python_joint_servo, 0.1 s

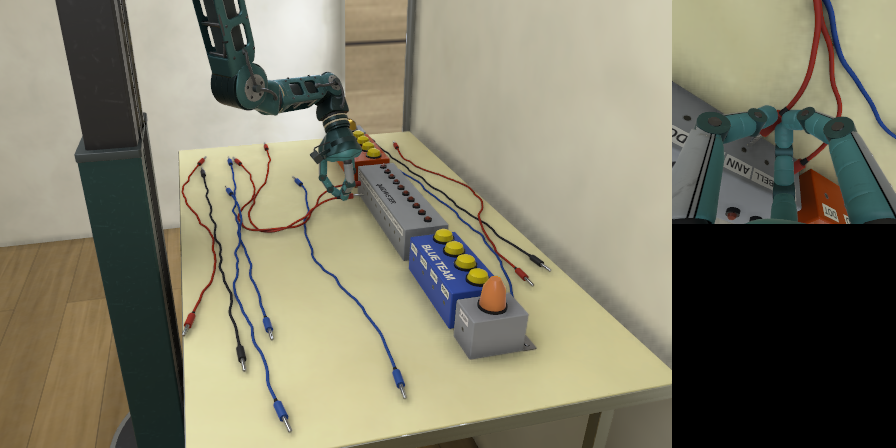R joints -37 4 80 -37 -100 -66, 351 121 826, 2 0 -100, -21 98 0, 3, tips 0 -16 151, 6 3 150, -6 4 151. Torso joints 823. Base. Camera 42 -1186 1417, 20 87 -45, 97 -22 -1
arm.servo_j([-0.646, 0.064, 1.401, -0.645, -1.744, -1.149])
arm.gripper.move(0.003)
arm.move_thumb(0.000, -0.016, 0.151)
arm.move_index(0.006, 0.003, 0.150)
arm.move_middle(-0.006, 0.004, 0.151)
torso.move(0.823)
base.move(0.000, 0.000, 0.000)

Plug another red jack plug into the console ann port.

arm.servo_j([-0.629, 0.085, 1.375, -0.649, -1.731, -1.159])
arm.gripper.move(0.024)
arm.move_thumb(0.001, 0.013, 0.132)
arm.move_index(-0.018, -0.019, 0.125)
arm.move_middle(0.018, -0.015, 0.128)
